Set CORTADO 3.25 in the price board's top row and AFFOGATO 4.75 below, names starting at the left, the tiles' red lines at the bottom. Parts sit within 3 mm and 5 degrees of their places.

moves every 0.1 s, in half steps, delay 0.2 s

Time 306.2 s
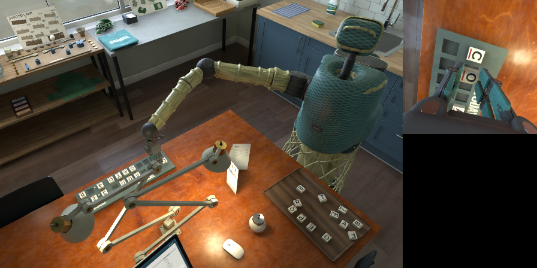C545 R423812503500600500559500420035e497719591

R502520498
R502518498
R502514500
R502510500
R500508500
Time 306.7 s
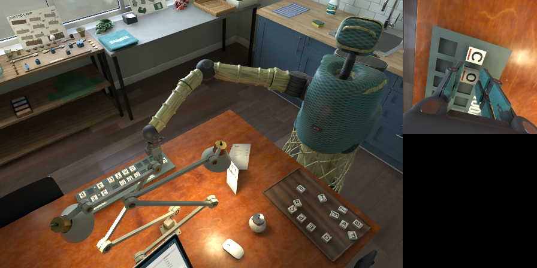C545 R424817503500600500559500420035e497721589

R502510500
hold
hold
R502500500
hold
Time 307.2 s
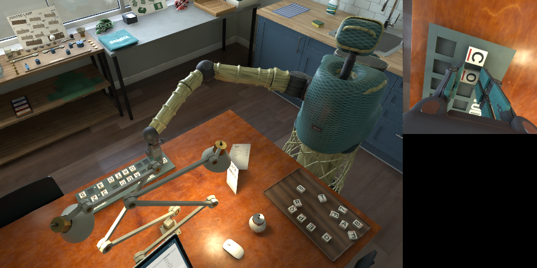C545 R423819503500600500559500420035e497722589

R502500500500500500510
R502500500500500500508
hold
hold
R502496500
R502488500
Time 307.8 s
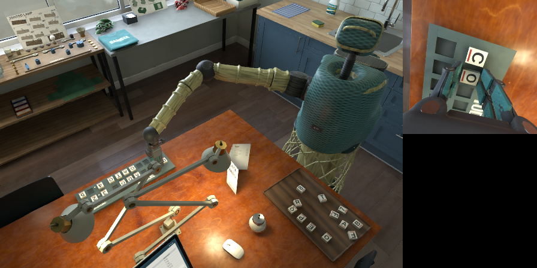C545 R424819503500600500559500420044e497722589

R502476498500498500500
R510462497500490500500e503490514
R522452495500482500500e505486522
R538440492500474500500e509474528
R555430487502468500500e510468531
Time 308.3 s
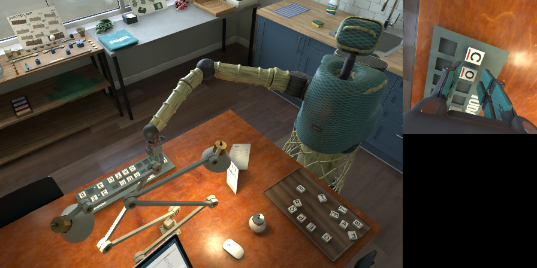C545 R426812503500600499565500424044e498719592

R571424486502466500500e512468537
R583422482500466498500e512470537
R591424481500464498500e512472535
R595428479500464498500
R597432479500464498500
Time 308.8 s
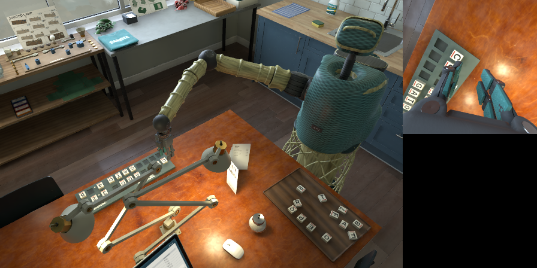C545 R446792499499600499586500449044e501711603

R599436479500464498500
R603440479502464498500e509480514
R605442477502466498500e508482508
R605446475500466496500e508478504
R605448475500464496500e506478498
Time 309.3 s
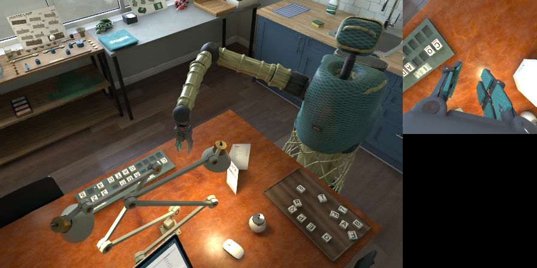C545 R473775493499600500598501481044e504704608

R607448475502464498500e506474492
R609452476502464498500e505476486
R610456474500464498500
R612460472500464498500
R614466472500464498500
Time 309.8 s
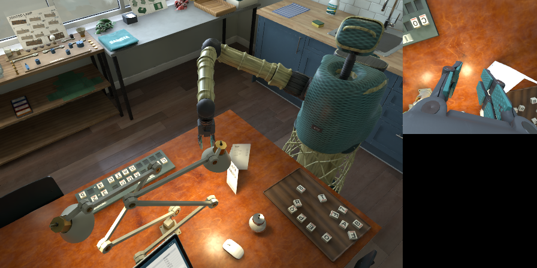C545 R502761487499600500599501515044e506697607

R614474470500464498500e502476462
R616490466500464496500e501478450
R614506462500464496500e501476440
R610520458500464498500e500480430
R608534456500466498500e498484420
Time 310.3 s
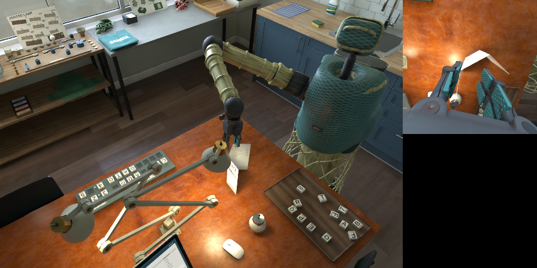C545 R533757478499600500588501548044e507689595

R605544453500466498500e499490412
R601550453500464498500e501494406
R599554453500464498500e503500402
R599556451498464498500e505504396
R597558451498464498500e510508392
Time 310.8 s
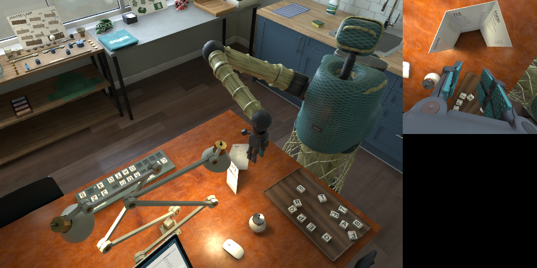C545 R561768466499600500567500574044e508685570

R595560453500464498500e514512389
R595564453500464498500e518518387
R595564453498464498500e522524387
R591566453498464498500e526530389
R588570454498464498500e532536389
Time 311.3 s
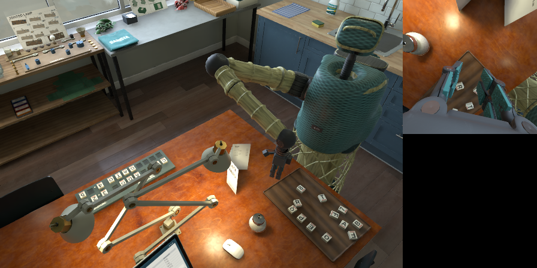C545 R587785453499600500538500593044e513689538

R586576456498464498500e534542392
R582578458498464498500e537546396
R568574465498466498500e532548414
R553566473500466498500e528546431
R537554482500468500500e521538449
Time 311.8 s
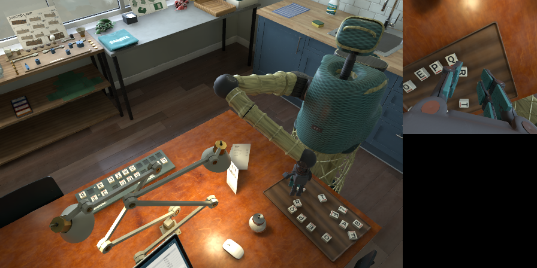C545 R608805442500600500505500600044e522700510

R525542487498472500500e512532467
R512528495498480498500
R504518498498488498500
R502510500498494500500
R502506500
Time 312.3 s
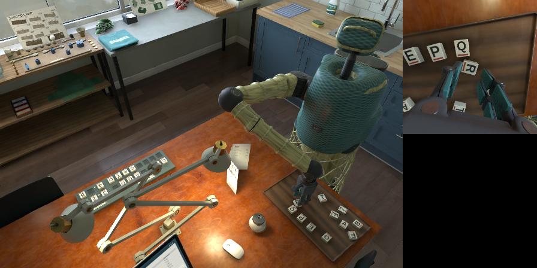C545 R614815439500600500482500598044e525707501

hold
hold
hold
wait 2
R500502500
hold
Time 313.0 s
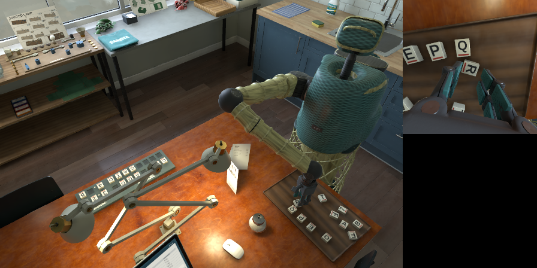C545 R614816439500600499481501598044e525707501

hold
hold
R502508498
R502516496
R502518496
R502516498
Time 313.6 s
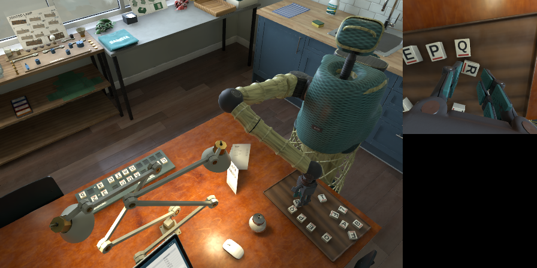C545 R614817439500600499481501598044e526708500

R502512500
R500508500e500508498
Re498508500
hold
hold
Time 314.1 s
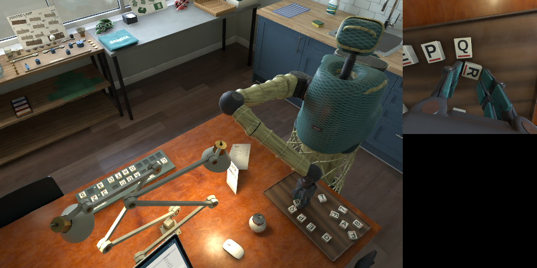C545 R614821438500600500481500598044e526710499

hold
R502500500500500500478
hold
hold
hold
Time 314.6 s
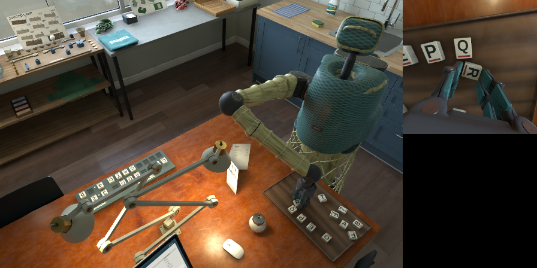C545 R615821438500600499481501598035e526710499

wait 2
R500490500
R498476500500502500500
R496462502500508500500e495478516
R492450508502516500500e491474524
R477438515502524500500e484464539
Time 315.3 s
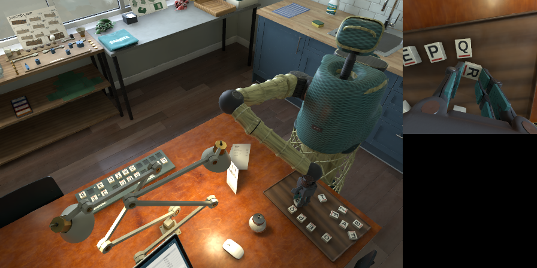C545 R614816438500600499484501599035e526707501

R463426520500532500500e477452559
R450418529500534500500e472448575
R438414535502534500500e467448588
R430416540502534500500e467452598
R426420542502534500500e469458605
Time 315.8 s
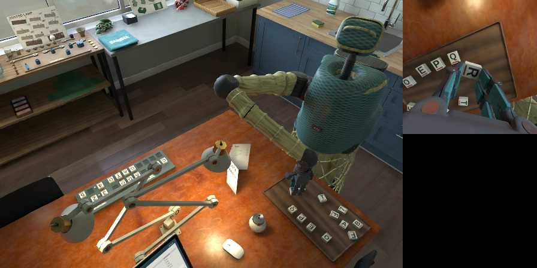C545 R603795445500600499513501599035e519694519

R422424544502532500500e470464609
R418430546502532500500e474472611
R414436546502534500500e478478611
R409440547502534502500e480484611
R407442547502534502500e484490609
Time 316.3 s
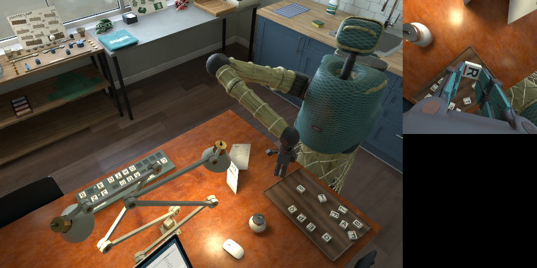C545 R581775458501600499544501590035e511686550

R405446547502534500500e489496606
R402452545502534500500e491504602
R398458545502534502500e493510596
R396466543502534502500e495514590
R394472543502534502500e498516582
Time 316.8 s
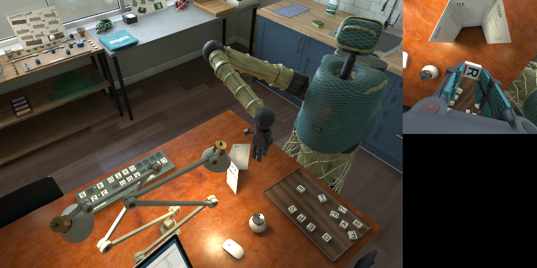C545 R554761471501600499570500571035e507686580

R392480540502534502500e498520572
R388490536502534502500e499522564
R386500532502534502500e499524554
R386510530502534502500e498526544
R387518526502534502500e496526536
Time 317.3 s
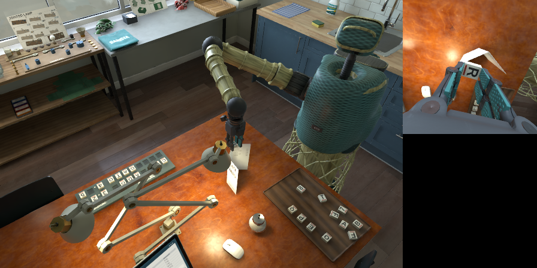C545 R524756481501600499589500545035e506692600

R387526522502534502500e495526526
R387536520502534502500e495526518
R389542516500534502500e493526510
R391546514500534502500
R391548512500534504500
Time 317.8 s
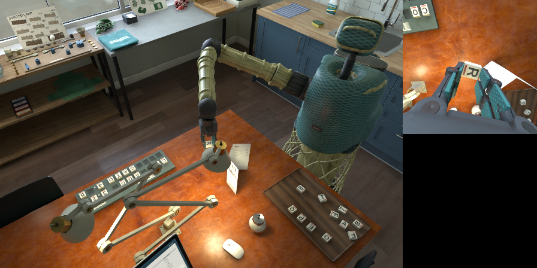C545 R493764487501600500599499514035e505700606

R393552511502532504500
R393552509502532502500e489522481
R393554509500534502500e487526477
R393554509500534504500e489522475
R395554511500534504500e490518469
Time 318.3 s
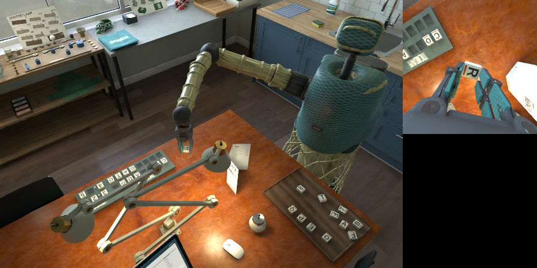C545 R464777490502600500598499482035e502705602

R395554509500534504500e488522463
R395556509500534502500e486526455
R397560509500534502500e486530451
R399562511502534504500e487532445
R405564509502534504500e489536443
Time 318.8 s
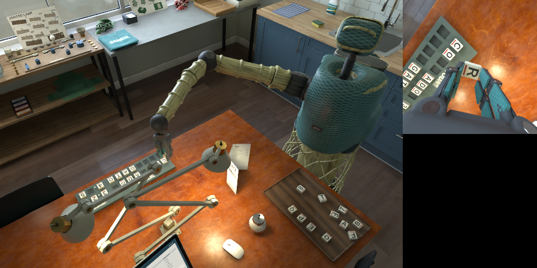C545 R435793493502600499587498451035e499712591

R420562506500534504500
R436558505500532504500
R456548504500530504500
R472540503500526502500
R484530501500518502500
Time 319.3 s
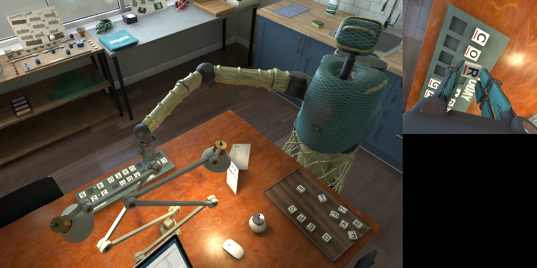C545 R415808495501600499568499426035e497721577

R492522500502512502500
R498514500
R502508498
hold
hold
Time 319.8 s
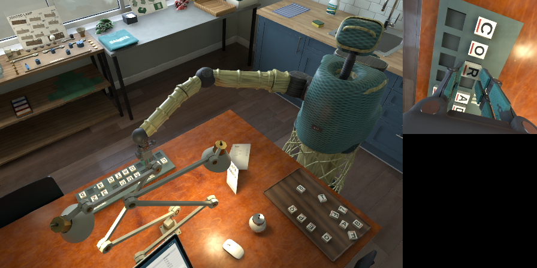C545 R412814495500600500560500420035e496724574

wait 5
R502504498
R502512498
R502514498
R500512500
R500510500
